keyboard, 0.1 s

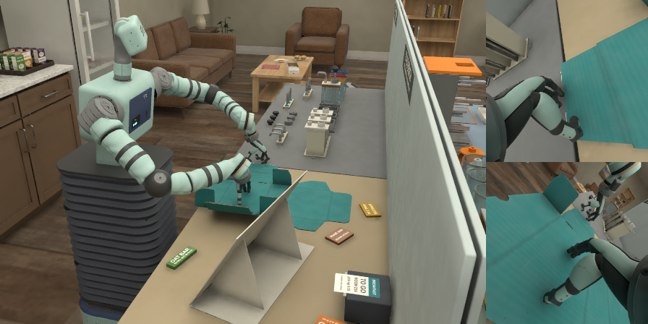R -4 865 1583, 2 100 2, 26 -3 97, 81, tips 13 -9 102, 18 89 104, 3 89 105. L 50 870 1891, -29 95 -8, -92 -30 -25, 30, tips 13 -11 91, 12 -71 92, 5 -37 63. Base. Camera 878, 0 41 91, 100 1 0

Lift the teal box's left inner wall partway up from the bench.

L> r3 k4 j1 x2 index 0 2 -1
